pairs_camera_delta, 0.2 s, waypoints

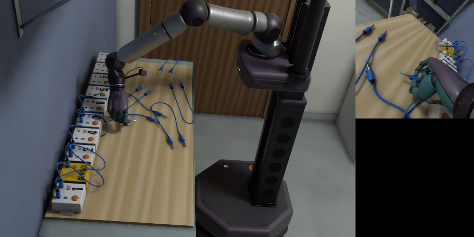R -205 17 1711, 3 79 62, 9 61 -78, 2, tips 18 34 106, 20 57 108, 7 45 63, -10 42 56, -22 42 51. Base. Camera 1111, 7 -79 -61

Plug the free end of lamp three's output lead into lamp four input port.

position x=+21 y=+10 z=-12 rotation rx=-1.1 ry=+14.1 rz=+11.2 grip=-2 thumb thumb_x=+0 thumb_y=+6 thumb_z=-3 index index_x=+0 index_y=-6 index_z=-3 middle middle_x=+0 middle_y=+0 middle_z=+0 ring ring_x=+0 ring_y=+2 ring_z=-1 little little_x=+1 little_y=+0 little_z=+0 | base forward=+0 left=+0 turn_left=+0.0
